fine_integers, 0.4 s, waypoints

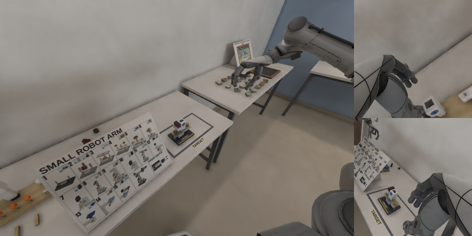R 621 -431 352, -9 25 -96, 50 85 18, 38, tips 14 23 134, 25 78 135, 7 77 136, -11 43 72. L 456 617 219, 2 1 -100, -87 -50 -3, 49, tips 13 -18 134, 26 -83 136, 7 -83 136, -11 -43 71. Base. Camera 136 -17 634, 74 -15 -66, -20 -98 0
62092,-43146,35183,-7462,-28703,-3363,3791,1414,2345,13384,2548,7771,13534,702,7740,13552,-1057,4303,7157,45619,61713,21864,-26994,15644,-231,4853,1325,-1831,13437,2582,-8288,13560,689,-8319,13585,-1056,-4314,7089,0,0,0

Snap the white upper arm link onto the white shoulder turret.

62147,-43121,35148,-7464,-28691,-3345,3785,1418,2321,13383,2547,7773,13532,703,7821,13551,-1058,4303,7078,45455,61768,19260,-26994,15665,-219,4904,1342,-1837,13440,2581,-8297,13560,687,-8323,13582,-1058,-4313,7098,9,1,-6
